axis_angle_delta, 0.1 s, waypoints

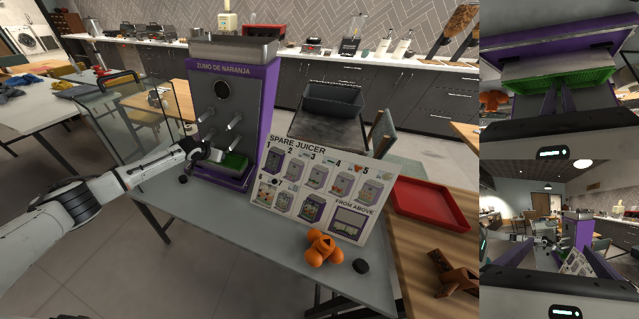R 335 -290 503, 58 81 -11, 79 -59 -15, 128. L 717 195 97, 69 -18 -70, 25 97 0, 11. Base. Head 9 43. Camera 152 13 613, 73 12 -68, 16 -99 0

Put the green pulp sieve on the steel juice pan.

right position: 0.0 0.0 0.0
left position: 0.0 0.0 -0.2; rotation: -0.13 -0.99 -0.05 0.2; gripper: 3.4
base: 0.0 0.0 0.0
